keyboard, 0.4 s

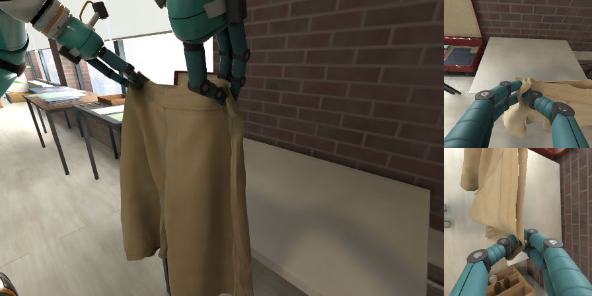R 2 41 316, 17 84 52, 59 -51 63, 0, tips 0 -9 146, 12 4 148, -12 5 148. L -197 44 501, 52 65 55, 73 0 -69, 0, tips 0 13 145, 12 -1 147, -12 -3 146. Base. Camera 552, 0 38 92, 100 0 0

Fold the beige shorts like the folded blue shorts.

R> f53 s2 k5 e1 j3 L> f54 w1 k3 j4
